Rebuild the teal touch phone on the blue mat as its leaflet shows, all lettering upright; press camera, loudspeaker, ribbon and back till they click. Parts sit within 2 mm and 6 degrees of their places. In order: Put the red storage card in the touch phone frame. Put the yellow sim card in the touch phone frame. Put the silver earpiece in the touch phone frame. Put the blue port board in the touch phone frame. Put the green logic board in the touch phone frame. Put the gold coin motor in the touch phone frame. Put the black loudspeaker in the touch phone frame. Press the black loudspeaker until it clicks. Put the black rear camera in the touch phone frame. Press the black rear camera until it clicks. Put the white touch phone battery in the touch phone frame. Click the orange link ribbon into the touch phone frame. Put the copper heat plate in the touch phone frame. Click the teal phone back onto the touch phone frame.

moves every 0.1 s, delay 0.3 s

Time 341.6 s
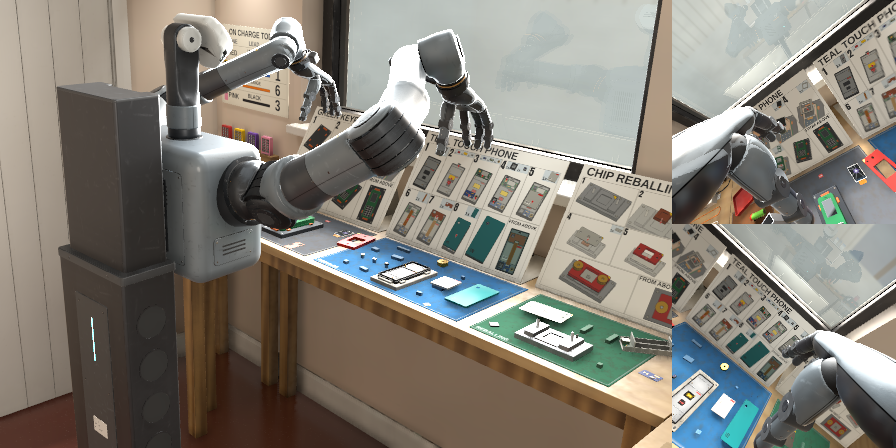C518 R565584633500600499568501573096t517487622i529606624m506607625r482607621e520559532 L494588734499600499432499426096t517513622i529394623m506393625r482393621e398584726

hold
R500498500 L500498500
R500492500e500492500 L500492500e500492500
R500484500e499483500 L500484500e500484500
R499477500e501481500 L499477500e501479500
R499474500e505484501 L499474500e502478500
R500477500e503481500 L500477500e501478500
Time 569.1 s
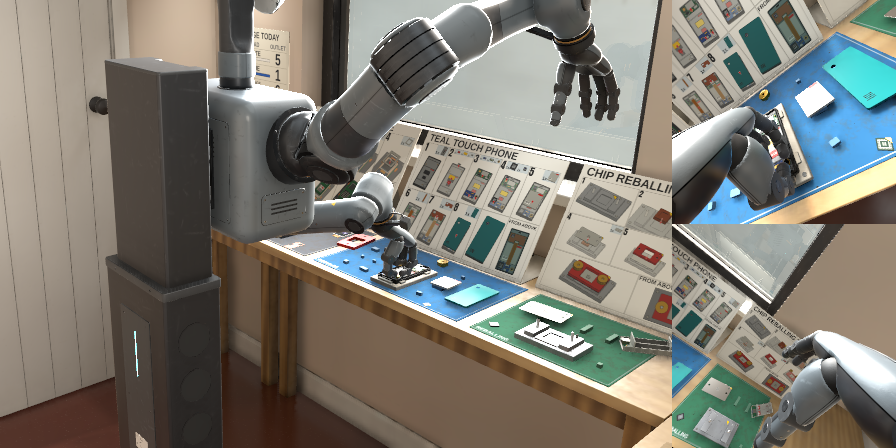C518 R605557579500600500576500565096t517487622i529606623m506607625r482607621e524527501 L538662644491599491434487426000t517465608i525446609m506456571r487459563e447633667

hold
hold
hold
L500500501
hold
L500500500
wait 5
Lt500499500i500501500
Lt500501500i500501500
Li500499500
Lt500502500i500498500
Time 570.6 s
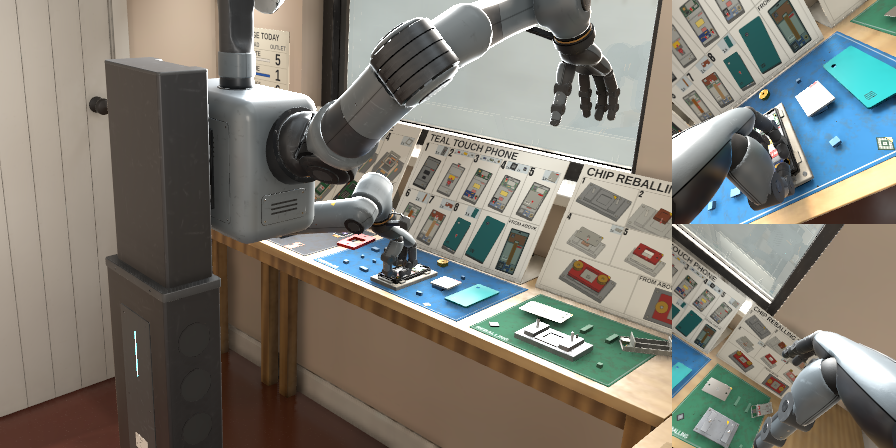C518 R605557579500600500576500565096t517487622i529606623m506607625r482607621e524527501 L538662645491599491434487426000t517465608i525446609m506456571r487459563e447633667

Lt500501500i500497500
hold
Lt500499500
hold
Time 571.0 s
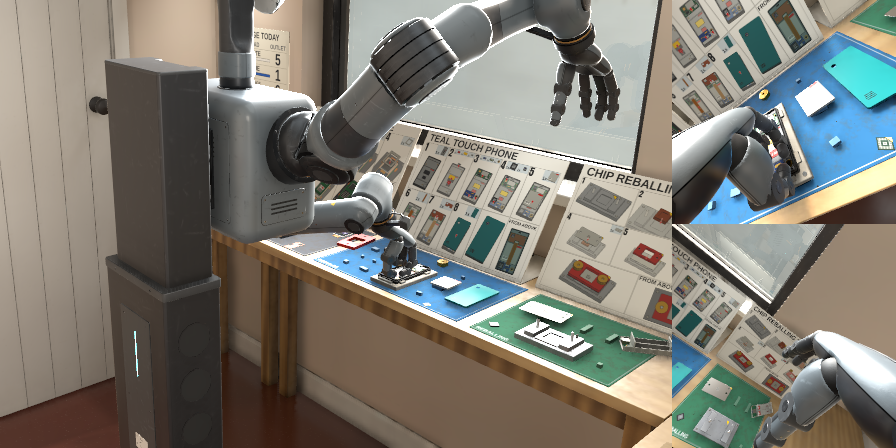C518 R605557579500600500576500565096t517487622i529606623m506607625r482607621e524527501 L538662645491599491434487426000t517467608i525444609m506456571r487459563e447633667

L500498500
L500496500
L499494500501500499500i500499500m500500501r500500501
L496491500502500497500m500500502r500501502
L494490501504500496500m500500503r500501502
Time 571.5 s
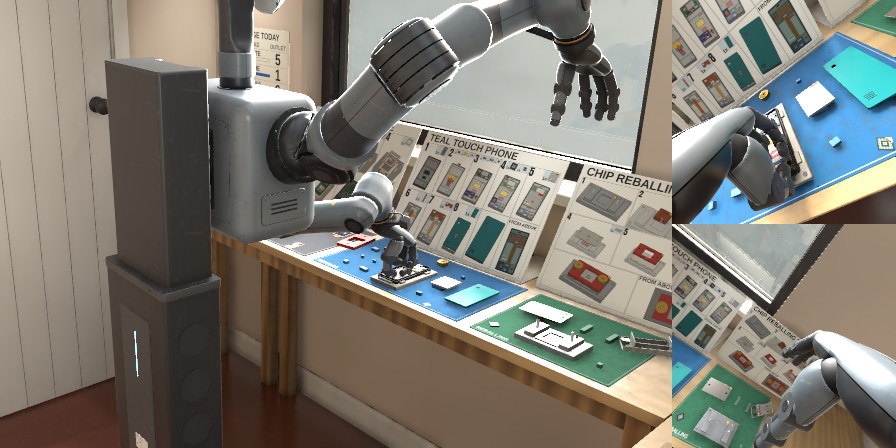C518 R605557579500600500576500565096t517487622i529606623m506607625r482607621e524527501 L538661645491599491434487426000t517466608i525443609m506456571r487459563e447633667

L493490501505500495500r500500502
L493491501504500496500
L495494501503500497500t501499499m500500501r500500501
L497497501502500498500
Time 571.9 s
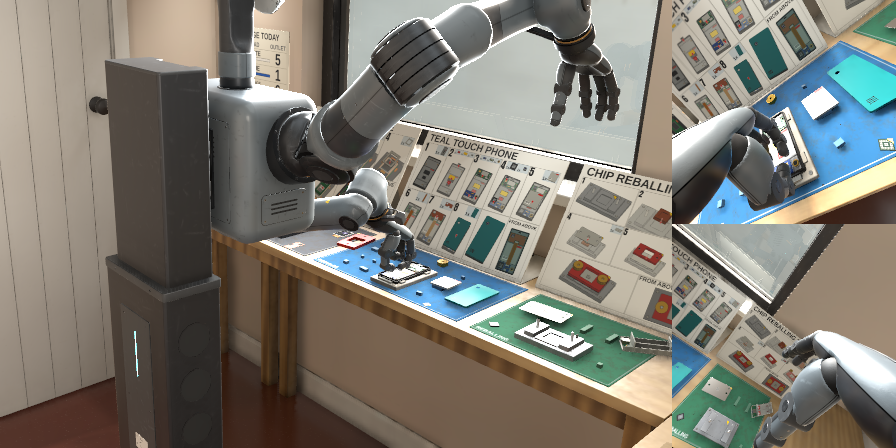C518 R605557579500600500576500565096t517487622i529606623m506607625r482607621e524527501 L537657645496600495434494425000t517466608i525442609m506456574r487460565e446633668

L499499500501500499500
hold
hold
L505492496500502500500t500506500i501494499
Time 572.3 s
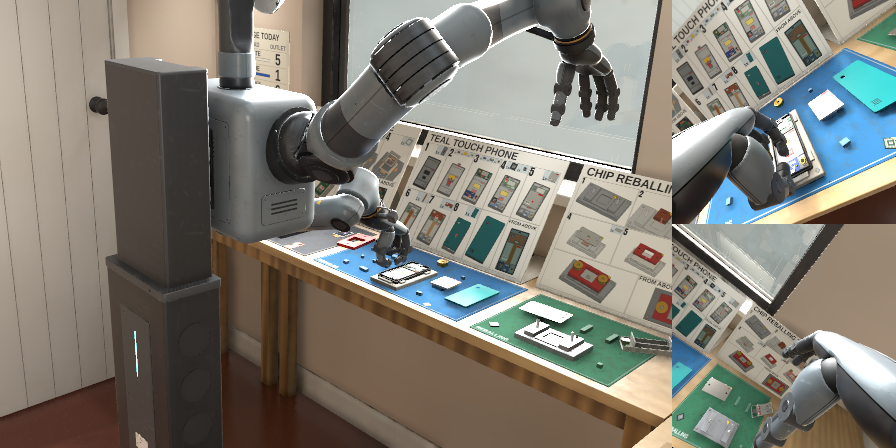C518 R605557579500600500576500565096t517487622i529606623m506607625r482607621e524527501 L535655645500600499434500425000t517465607i525442609m506456575r487460567e444633669

L511482491500505500500t500508501i501492500
L519472484500508500500t500507500
L526466477500511500500i500497500e537488495
L532470470500514500500e541483494
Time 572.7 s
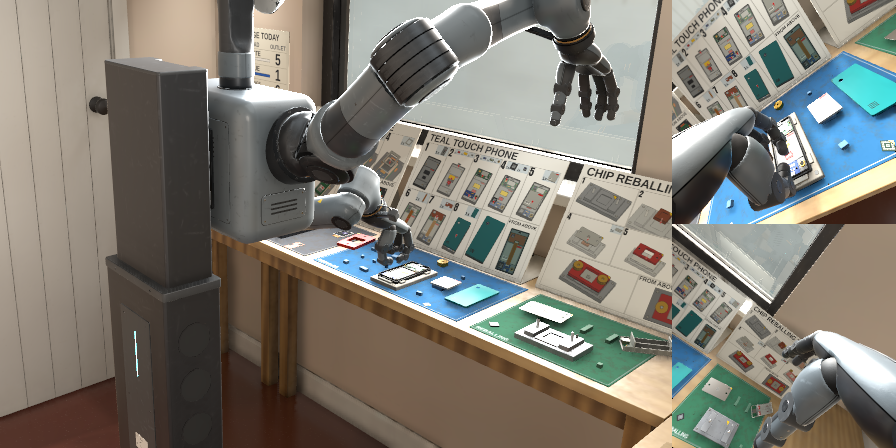C518 R605557579500600500576500565096t517487622i529606623m506607625r482607621e524527501 L536653644500600500432500427004t518468607i525439609m506456575r487460567e445633669

L535480465500516500500e542475501
L536490462500517500500e543467508
L537497461500517500500e541463508
L537502460500517500500e535470496
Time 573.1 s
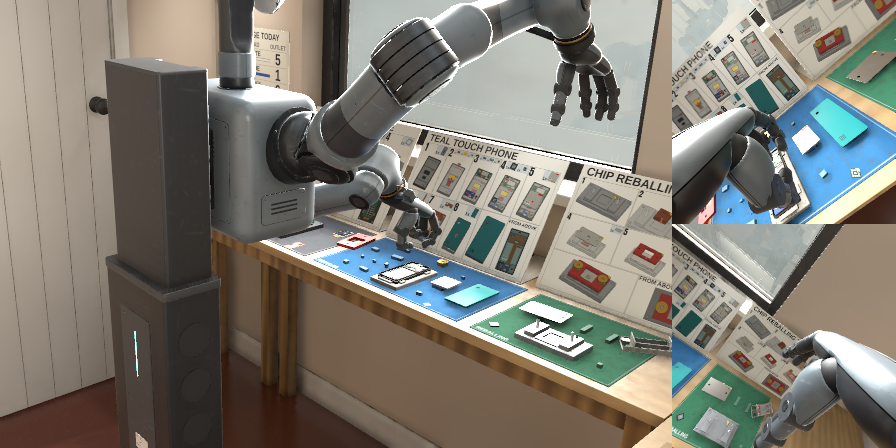C518 R605557579500600500576500565096t517487622i529606623m506607625r482607621e524527501 L549640634500600500420500440011t518473607i526434609m506456575r487460567e459628667

L535506460499517499500e527480485
L532517462499517499500
L529528466499516499500e517488484
L524535471499513499500e518482490
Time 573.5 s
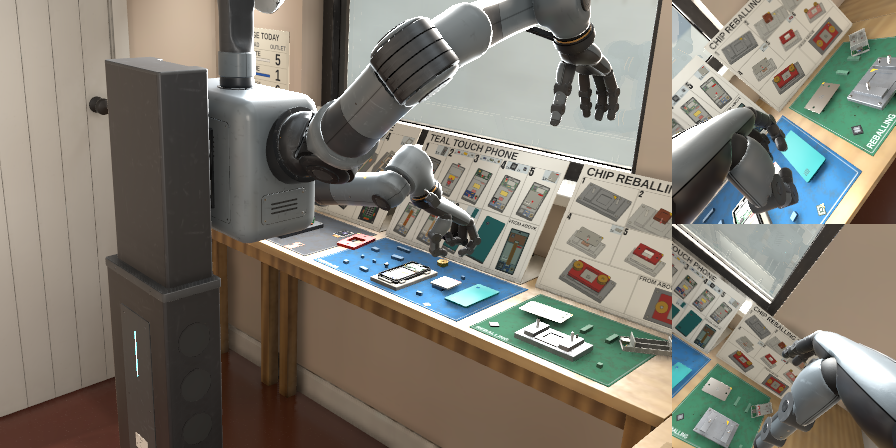C518 R606557579500600500576500565096t517487622i529606623m506607625r482607621e524527501 L565639617499600501408499462011t518473607i526434609m506456575r487460567e477614668

L520537476499511499500e518478493
L514530484499508499500e514481495
L508520491499504499500e509486497
L504509497499502499500
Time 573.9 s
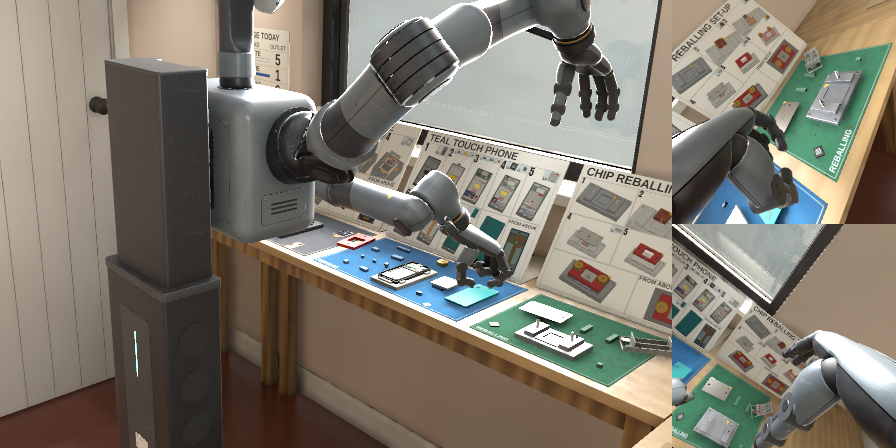C518 R605557579500600500576500565096t517487622i529606623m506607625r482607621e524527501 L577651603499600501402499483012t518473607i526434609m506456575r487460567e486607661

L501503499
hold
hold
L502504499499500499500e501498500
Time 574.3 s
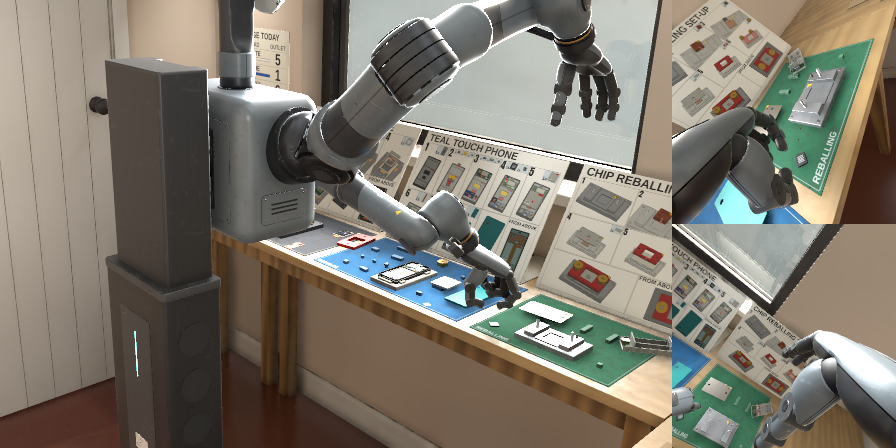C518 R606557579500600500576500565096t517487622i529606623m506607625r482607621e524527501 L581659599500600500401500489012t518473607i526434609m506456575r487460567e491601659

L504508498498500499500e502497499
L505512497497500498500e503496498
L506514497497500498500e503494498
L504511497e504493497
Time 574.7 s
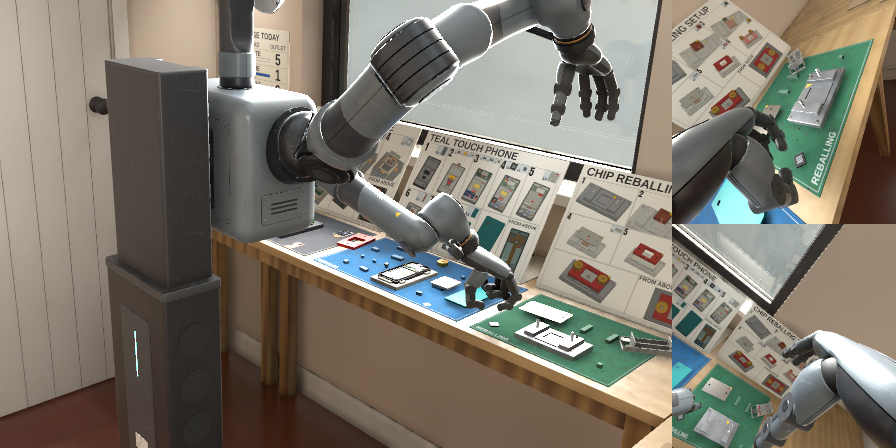C518 R605557579500600500576500565096t517487622i529606623m506607625r482607621e524527501 L581660599501600499401501489012t518473607i526434609m506456575r487460567e491601659

L502507499499500499500e502496499
L501503500e500498501
hold
hold
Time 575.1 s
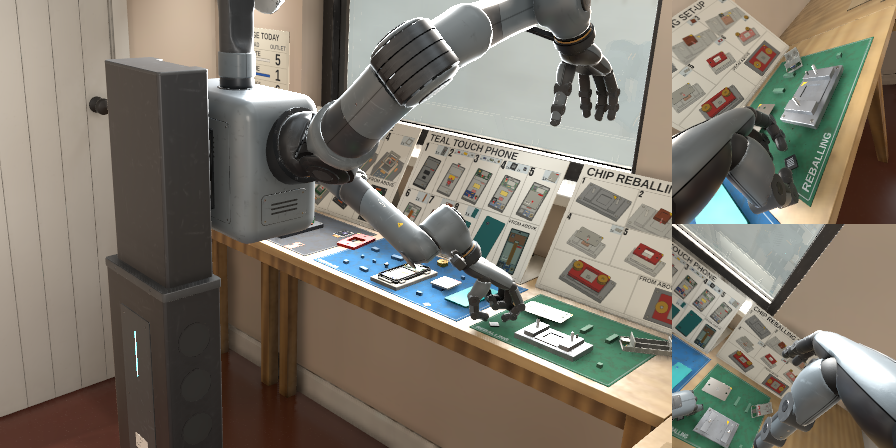C518 R606557579500600500576500565096t517487622i529606623m506607625r482607621e524527501 L583665598503600496401502489012t518473607i526434609m506456575r487460567e492598658

hold
L500501499502500502500
L499502499504499503500e507491491
L499501499504499502500
L500501500502499501500e505491496
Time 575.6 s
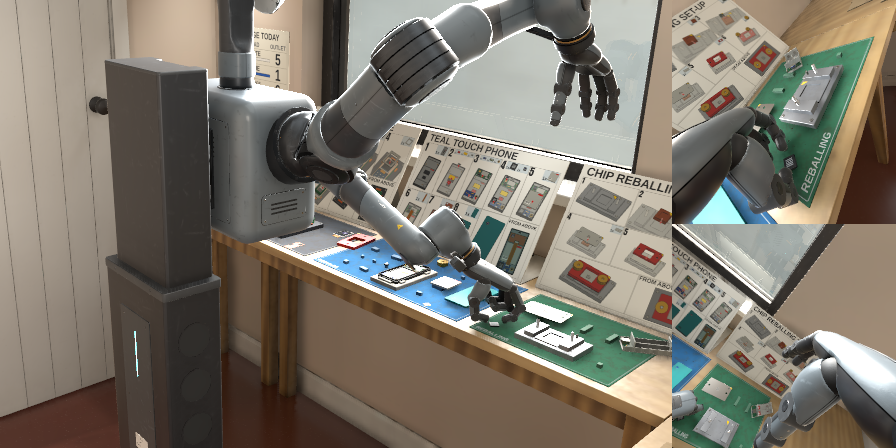C518 R605557579500600500576500565096t517487622i529606623m506607625r482607621e524527501 L584665598503600496401503489012t518473607i526434609m506456575r487460567e493598658

L500501500
L500501500
hold
L500502500
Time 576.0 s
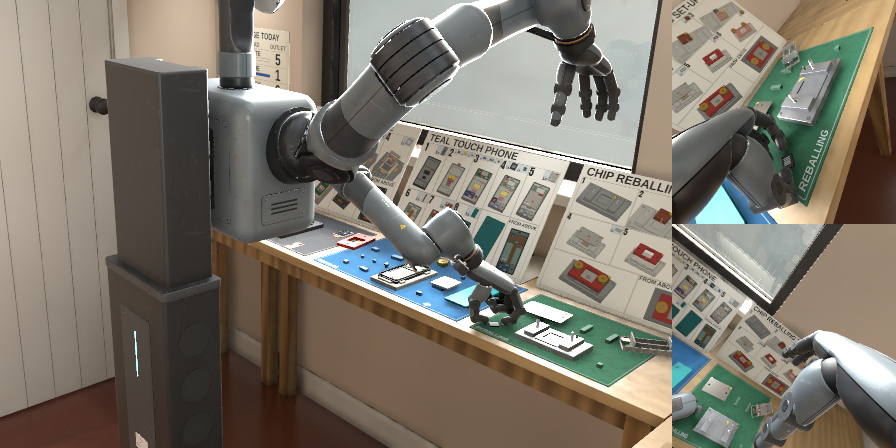C518 R605558579500600500576500565096t517487622i529606623m506607625r482607621e524527501 L583666598500600500401500488012t518473607i526434609m506456575r487460567e495594655

hold
L499501500
L500500500
hold
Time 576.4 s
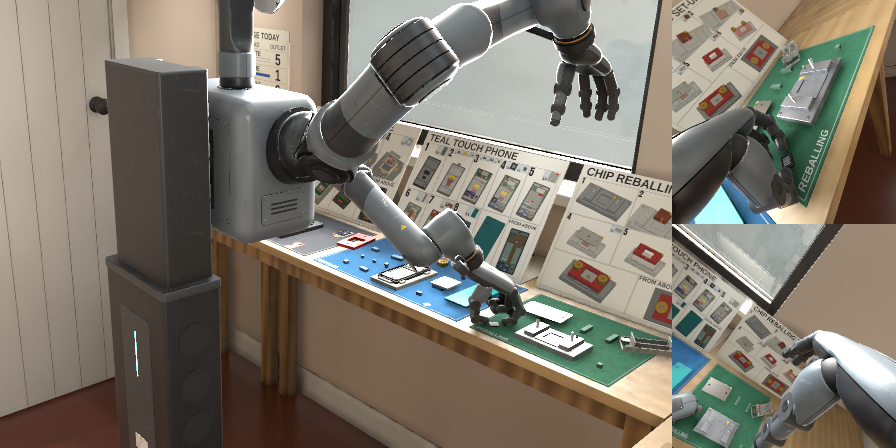C518 R605557579500600500576500565096t517487622i529606623m506607625r482607621e524527501 L583667598500600500401500487012t518473607i526434609m506456575r487460567e495594655

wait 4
L499499500t500496500i500504500
hold
Lt500496500i500505500
L500499501i500505500
Lt500498500i500505500
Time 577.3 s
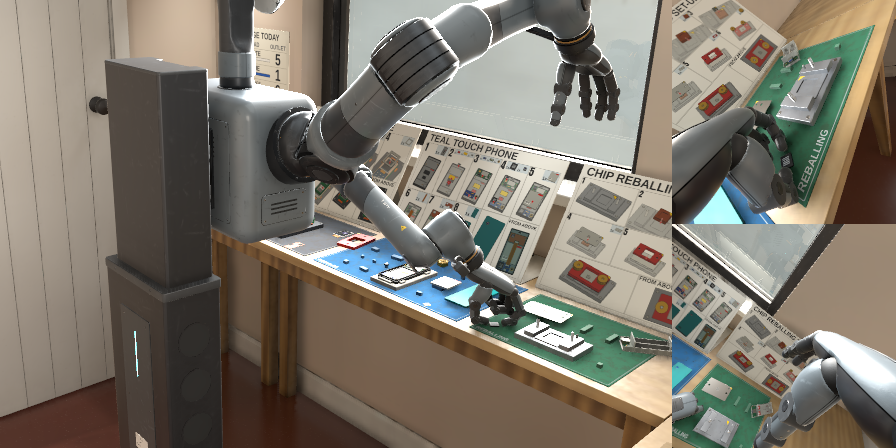C518 R605557579500600500576500565096t517487622i529606623m506607625r482607621e524527501 L583667597500600500401500488010t518473607i526435609m506456575r487460567e495594655

Lt500503500i500501500
Lt500500499i500501499m500500499r500500499
Lt500499499i500502499m500500497r500500497
Lt500497499i500503499
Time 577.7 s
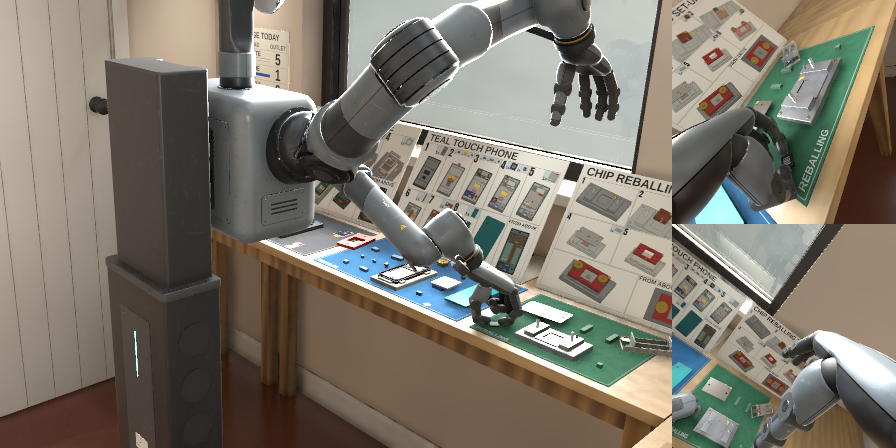C518 R605557579500600500576500565096t517487622i529606623m506607625r482607621e524527501 L583667598500600500401500488004t518469608i525441609m506456575r487460567e495594655

Lm500500497r500500497
Lt500497499m500500497r500500497
L499499500i500504498m500500497r500500497
L499497500m500500497r500499498
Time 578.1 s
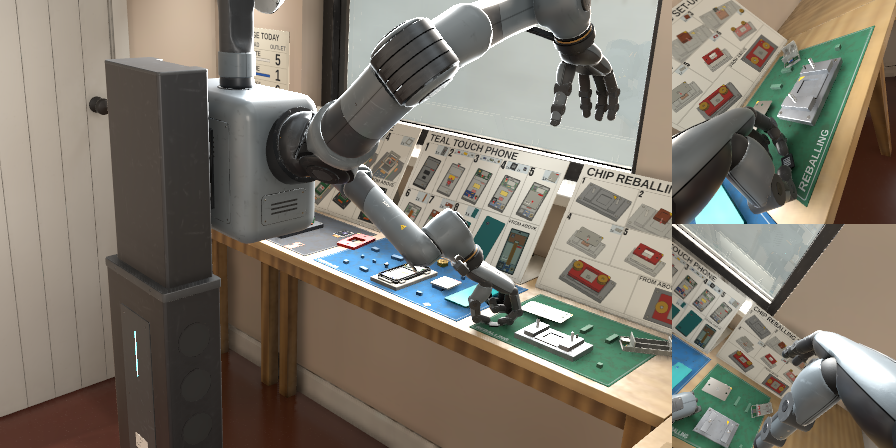C518 R605557579500600500576500565096t517487622i529606623m506607625r482607621e524527501 L583667598500600500401500488005t517470607i525441609m506456572r487460564e495594655

L500493500r500499498
L500491501e503490504
L500489500e504484505
L500487500e504485504
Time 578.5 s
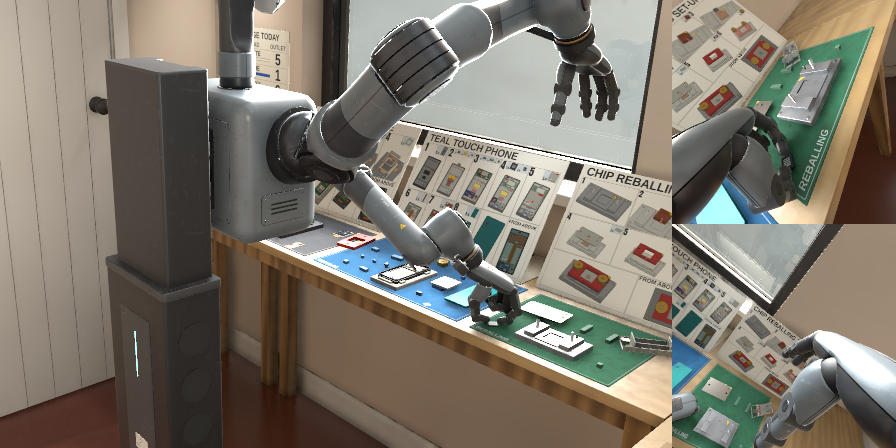C518 R605557579500600500576500565096t517487622i529606623m506607625r482607621e524527501 L583666598500600500401500487005t517470607i525442609m506456569r487459561e495594655

L500487500e503489503
L500488500
L499493500
hold
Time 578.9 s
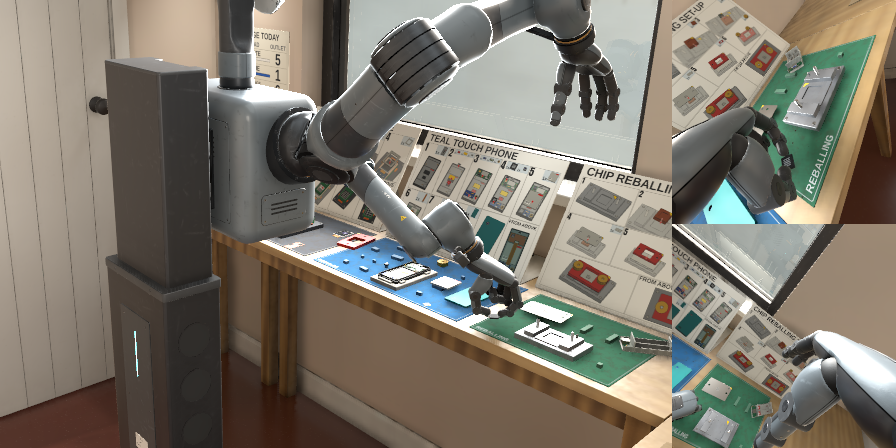C518 R606557579500600500576500565096t517487622i529606623m506607625r482607621e524527501 L583661598500600500401500487005t517470607i525442609m506456568r487459560e496589657

L500500500
hold
L499498501
L496490505500498500500e501489508
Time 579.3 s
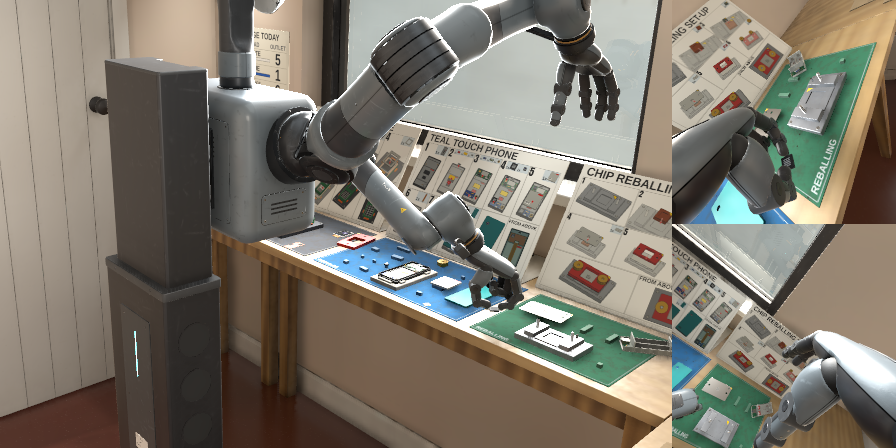C518 R605557579500600500576500565096t517487622i529606623m506607625r482607621e524527501 L583658598500600500401500487005t517470607i525442609m506456568r487459560e497587658

L491480512500495500500e500484516
L484468522500491501500e495481528
L477460531499488501500e491480536
L471465538499484501500e486484539
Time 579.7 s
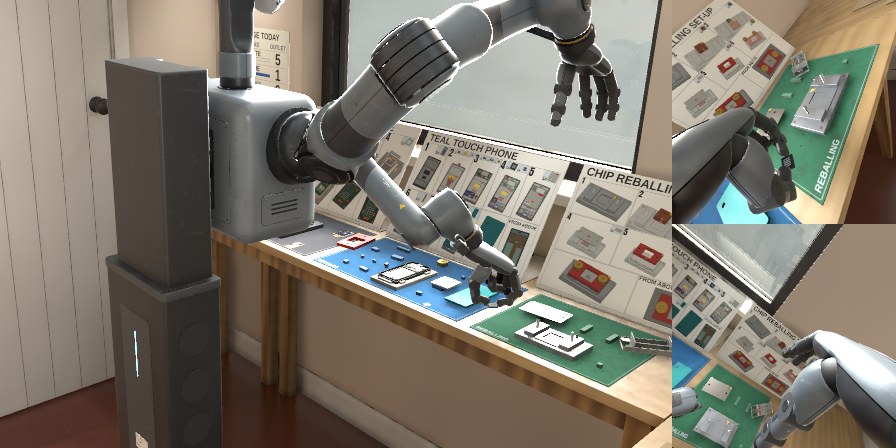C518 R606558579500600500576500565096t517487622i529606623m506607625r482607621e524527501 L582655599500600500401500485005t517470607i525442609m506456568r487459560e497585659

L466475543500482502500e482490538
L462488546500481502500e478496537
L460497548500480502500e474500536
L459501548500480502500e471500535
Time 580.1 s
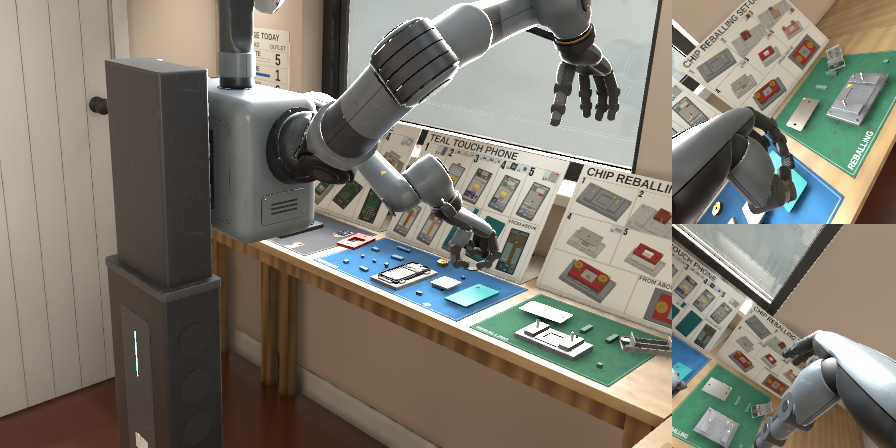C518 R605557579500600500576500565096t517487622i529606623m506607625r482607621e524527501 L571641613500600499406499466005t517470607i525442609m506456568r487459560e493578674

L458504547500481502500e469503532
L459515543499482502500e469508527
L461528538499483502500e470512522
L466537532500485502500
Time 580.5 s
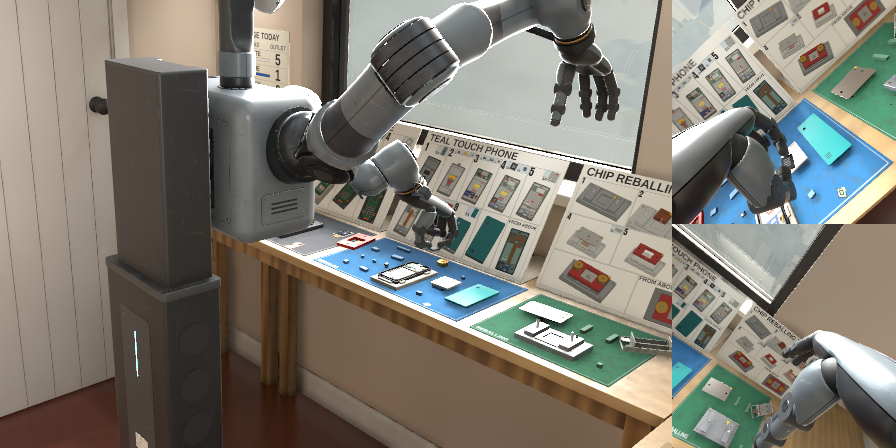C518 R605557579500600500576500565096t517487622i529606623m506607625r482607621e524527501 L553639633499600498419498441005t517470607i525442609m506456568r487459560e481577690

L472540526500488502500
L480532518500492501500
L487521511500495501500
L494510505
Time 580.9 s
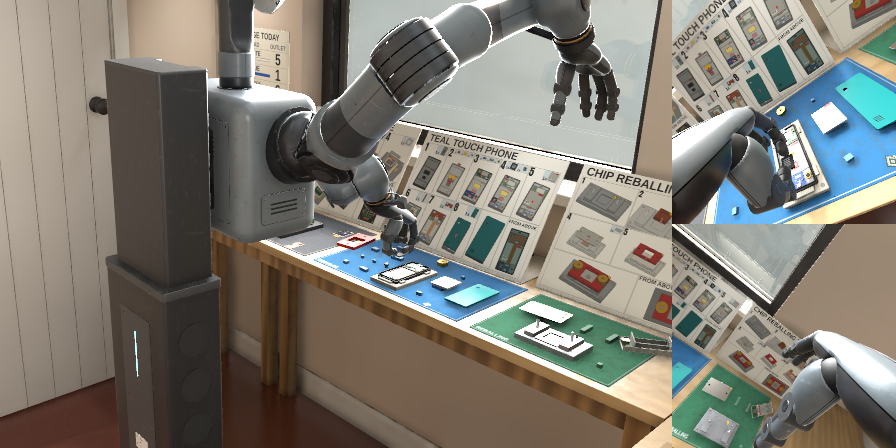C518 R605557579500600500576500565096t517487622i529606623m506607625r482607621e524527501 L537651647497600496435495424005t517470607i525442609m506456568r487459560e468582699

L498504502
hold
hold
L500500500500499500500
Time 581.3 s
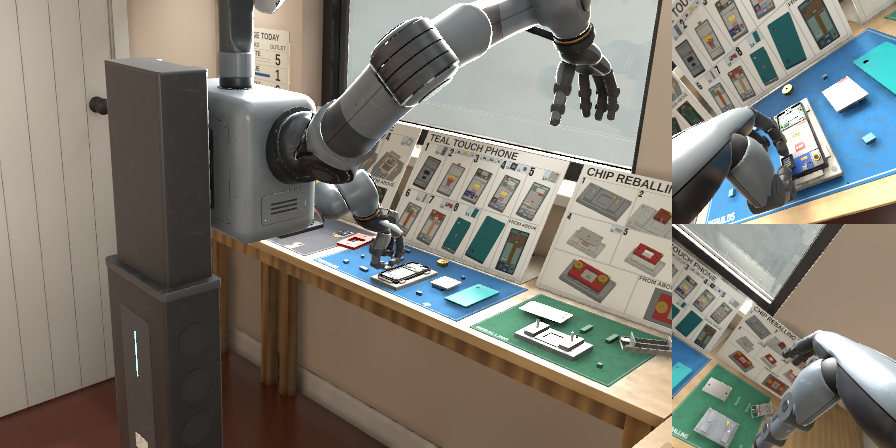C518 R605557579500600500576500565096t517487622i529606623m506607625r482607621e524527501 L532659652497600496440495420005t517470607i525442609m506456568r487459560e463587701

L499501499t501497499i500502499
L499503499500499500500r500500501
L499505499m500500501r500500502
L499505500500499500500t501498499m500500502
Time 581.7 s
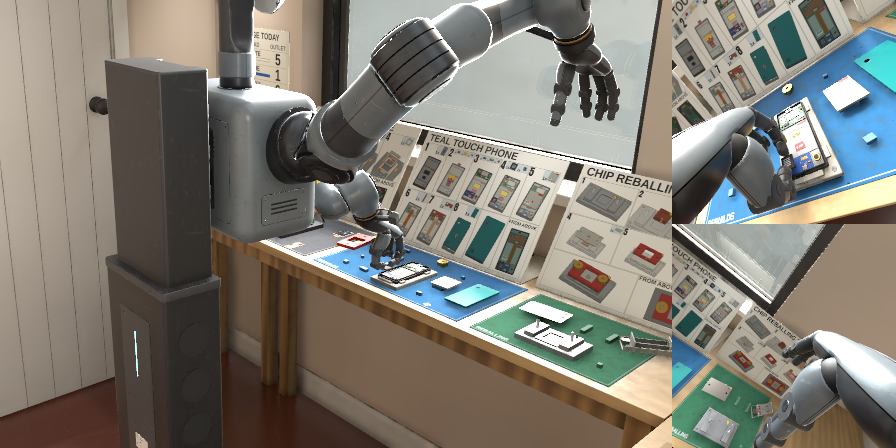C518 R605557579500600500576500565096t517487622i529606623m506607625r482607621e524527501 L532659652497600496441495419005t517470607i525442609m506456568r487459560e463587701

L499503500500499500500r500500502
L500502500m500500502
L500502500r500501501
Lr500501501
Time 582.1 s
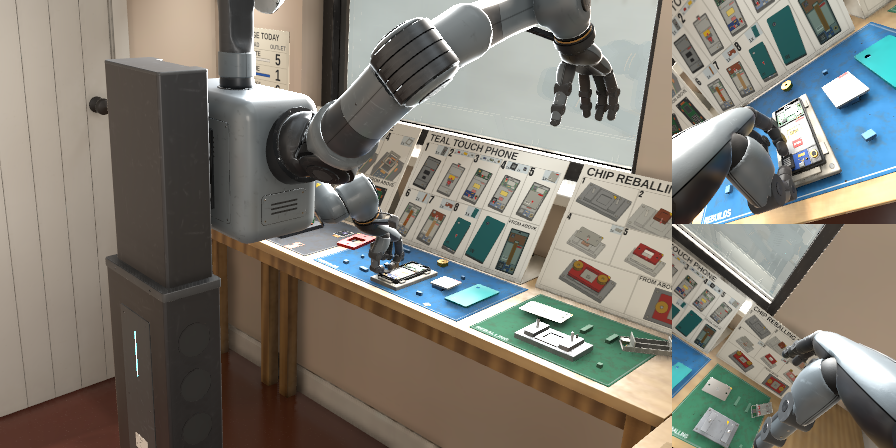C518 R605557579500600500576500565096t517487622i529606623m506607625r482607621e524527501 L532661651496600496442494419005t517470607i525442609m506456569r487459561e463588701

Lm500500501
Li500501500
hold
hold
